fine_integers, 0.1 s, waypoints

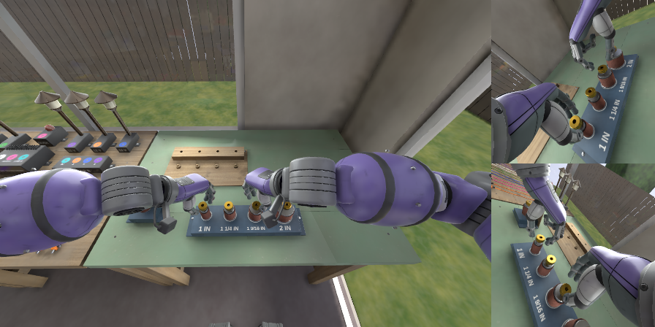R 378 -31 123, 0 0 -100, 82 57 0, 32, tips 15 24 124, 24 70 125, 7 70 125, -10 40 66. L 377 125 99, 0 0 -100, -82 57 0, 31, tips 15 -24 125, 23 -70 126, 7 -70 125, -10 -40 66. Base. Head 0 48. Camera 150 0 528, 67 0 -74, 0 -100 0
37782,-3137,12337,14522,27835,24,3161,1516,2367,12431,2381,7032,12548,673,7024,12540,-985,4012,6603,37695,12465,9938,14487,-27868,-37,3087,1482,-2394,12450,2337,-6988,12571,671,-6973,12528,-965,-3995,6552,0,0,0,-9,8371

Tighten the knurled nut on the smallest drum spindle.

37792,-3147,10506,14416,27880,33,3229,1537,2391,12429,2379,7069,12547,671,7031,12537,-982,3993,6561,37696,12474,9950,14345,-27951,-34,3057,1505,-2426,12453,2430,-7009,12572,668,-6981,12525,-951,-4020,6534,26,14,4,50,8329
